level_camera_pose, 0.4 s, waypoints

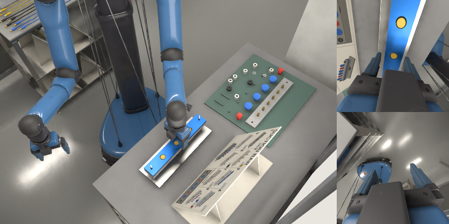R -500 1093 516, 0 100 0, -96 0 -27, 94. L -7 1111 573, 0 100 0, -74 0 67, 64. Base. Camera 1207, -3 84 54, 100 4 0
R375773379500600500404500473094 L498778393500600500426500567064 B500500500

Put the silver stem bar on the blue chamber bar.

L534776407500600500426500567060
